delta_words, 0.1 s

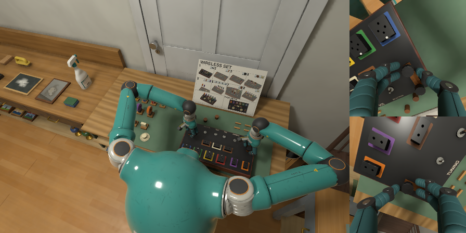R 320 1013 464, 1 100 0, -14 0 99, 31, tips 0 -25 145, 12 23 146, -12 24 146. L 7 1012 583, 1 100 0, -60 0 80, 32, tips 0 25 146, 12 -24 147, -12 -23 146. Base. Camera 1118, -7 82 56, 100 8 0

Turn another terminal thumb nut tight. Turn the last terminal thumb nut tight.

R right 0 ccw 16 open 1t500500500i500500500m500500500 L ccw 16 open 1t500500500i500499500m500500500 B500500500
